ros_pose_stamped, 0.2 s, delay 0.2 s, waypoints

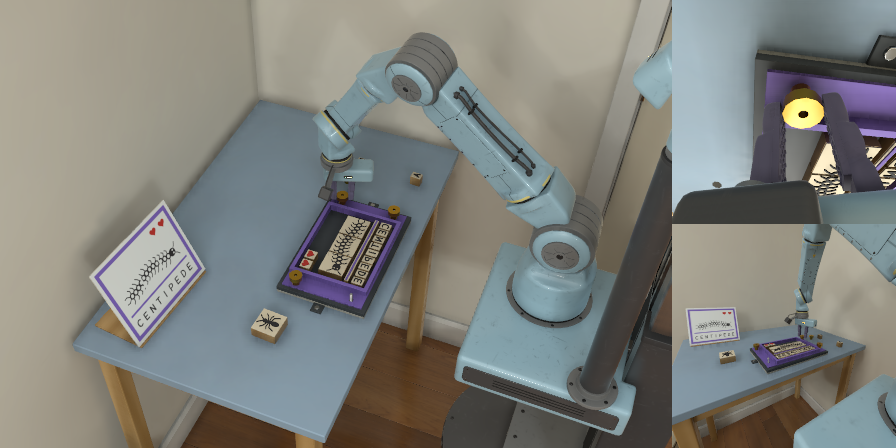R 553 -93 49, 0 0 -100, -94 -35 0, 25. Base. Camera 34 1140 1331, 27 -64 -72, -92 -39 0
pose: {position: {x: 0.5532, y: -0.0935, z: 0.0486}, orientation: {x: 0.823, y: -0.568, z: 0.003, w: 0.000}}
gripper: {position: 0.0253}
base: {forward: 0.0000, left: 0.0000, turn_left: 0.000}

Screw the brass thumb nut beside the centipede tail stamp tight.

pose: {position: {x: 0.5489, y: -0.1039, z: 0.0466}, orientation: {x: 0.474, y: -0.880, z: 0.003, w: 0.001}}
gripper: {position: 0.0005}
base: {forward: 0.0000, left: -0.0004, turn_left: 0.000}
